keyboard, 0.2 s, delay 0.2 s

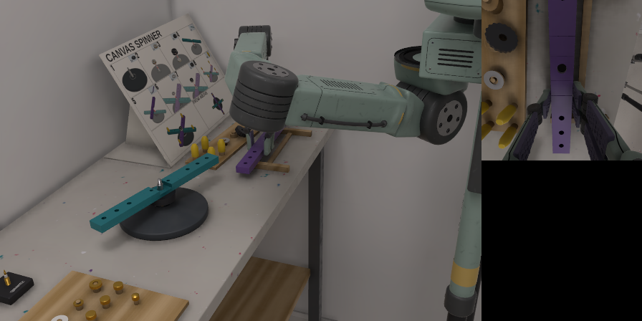R 14 561 1193, 0 100 0, 93 0 -36, 32. Camera 595, -2 45 89, 100 5 0

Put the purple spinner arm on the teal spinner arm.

> a1 r31 s2 x10
